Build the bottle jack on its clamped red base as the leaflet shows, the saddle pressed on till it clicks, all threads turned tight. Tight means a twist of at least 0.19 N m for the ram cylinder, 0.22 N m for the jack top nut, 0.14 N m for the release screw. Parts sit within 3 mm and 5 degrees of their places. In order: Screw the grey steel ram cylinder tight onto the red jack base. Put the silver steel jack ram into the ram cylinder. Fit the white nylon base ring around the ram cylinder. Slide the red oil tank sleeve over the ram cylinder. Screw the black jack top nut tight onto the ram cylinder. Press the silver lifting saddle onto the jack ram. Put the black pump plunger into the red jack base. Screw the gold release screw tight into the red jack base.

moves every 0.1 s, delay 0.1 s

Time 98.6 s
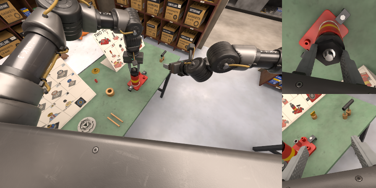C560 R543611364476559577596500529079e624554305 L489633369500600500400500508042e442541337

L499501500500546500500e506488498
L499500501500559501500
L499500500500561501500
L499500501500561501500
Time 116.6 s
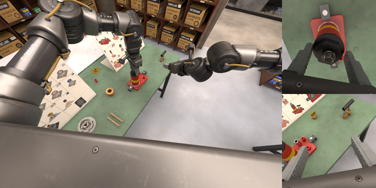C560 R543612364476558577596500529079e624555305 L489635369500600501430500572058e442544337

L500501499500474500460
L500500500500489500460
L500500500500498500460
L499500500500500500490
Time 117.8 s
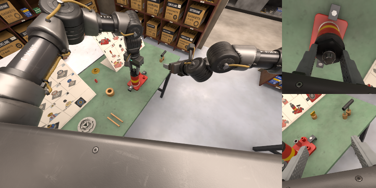C560 R543611364476559577596500529079e624555305 L489635369500600500422500563042e442544337

L499500500500562500500
L499500500500563500500
L499500501500563500500
L499500501500563501500e508485497
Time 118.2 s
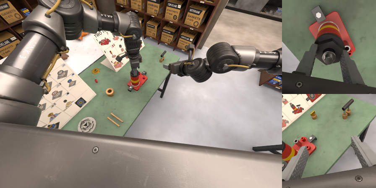C560 R543612364476559577596500529079e624555305 L489635369501600500499500600042e443539337

L499500501500563501500
L499500501500563501500e504493498
L499500501500563501500e501497499
L499500501500564500500e500500500
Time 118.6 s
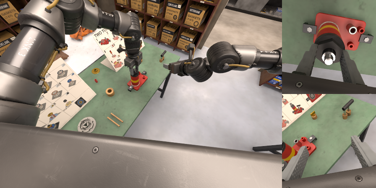C560 R543611364476558577596500529079e623555305 L489635369501600500576500565042e445535336

L499500501501564500500e501499500
L499500501501564500500e500500500
L499500501501563500500e500500500
L499500501501563500500e500500500
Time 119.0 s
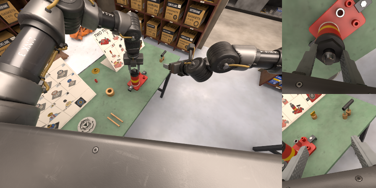C560 R543611364476558577596500529079e624555305 L489635369500600499598500481042e445535336

L499500501501563500500e500500500
L500500501500561500500e500501500
L500500501500550500500e499501500
L500500501500538500500
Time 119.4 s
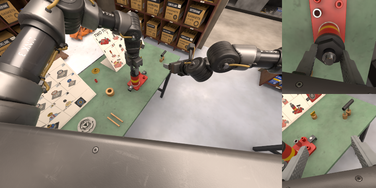C560 R543611364476558577596500529079e624555305 L489635369500600499552500415042e446535336

L500500501500531500500e499500500
L500500501500530500500
L500500501500530500500
L500500501500528500500e500500500
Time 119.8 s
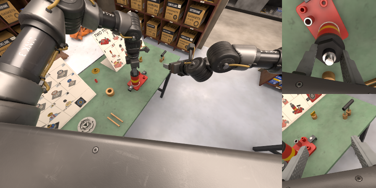C560 R543611364476558577596500529079e624555305 L489635369500600500512500401042e446534336

L500500501500518500500
hold
hold
hold
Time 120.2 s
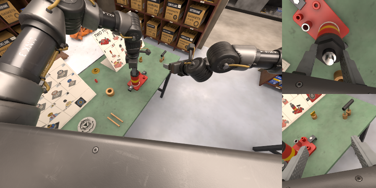C560 R543611364476558577596500529079e624555305 L489635369500600500497500400042e446535336

L500500501500502500516
hold
hold
hold
L500490499
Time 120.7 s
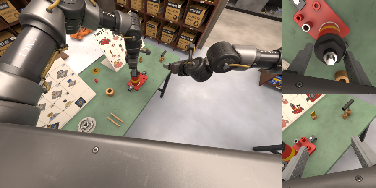C560 R543611364476559577596500529079e624555305 L489635369500600500496500400058e446535336

L500475499
L500464500
L500462499
L500470499
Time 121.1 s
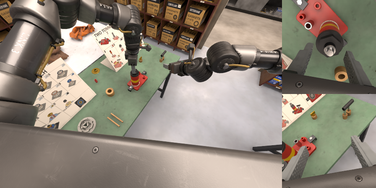C560 R543611364476559577596500529079e624555305 L489625369500600500496500400058e445526334

L500485500
hold
hold
hold
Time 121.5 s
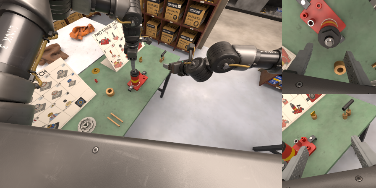C560 R543611364476559577596500529079e624555305 L489619369500600500496500400058e444524333

hold
L500499499 B498500507
B496500519
L498499499 B493500533
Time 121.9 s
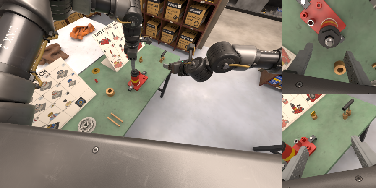C560 R543611364476559577596501529079e622555306 L489619369499600500496500400058e443524332

R497499500 B491500546
L497500500 B488499556
L498500500 B486499565
R498500499 B485499569
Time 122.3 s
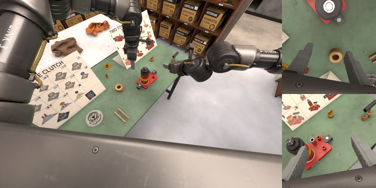C560 R543611364476559577596501530079e621555307 L489619369500600500496500400058e441524331

B485499573
B484499574
B485499571
B486499566
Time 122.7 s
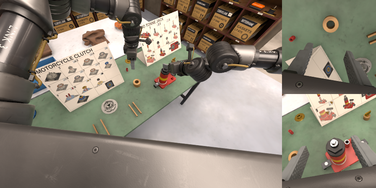C560 R543612364476559577596500529079e621555308 L489619369500600500496500400058e441524331

B487499559
B489499550
R502499500 B492500539
R502500500 B494500526
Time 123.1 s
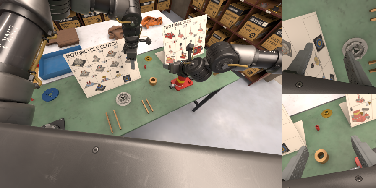C560 R543611364476559577596500529079e622555307 L489619369500600500496500400058e443524333

R502500500 L502500500 B497500513
R502500499 L503500500
R502500500 L503500500500500500500
hold
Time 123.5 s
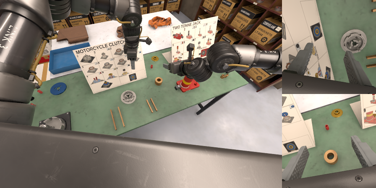C560 R543611364476558577596500529079e624555305 L489619369500600500496500400058e444524334

L499500500
hold
hold
hold
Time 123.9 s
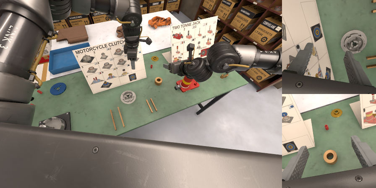C560 R543611364476559577596500529079e624555305 L489619369500600500496500400058e444524334

L486500496500495498503
L470500492500489496500
L453499489500484494500
L445500488501482493500
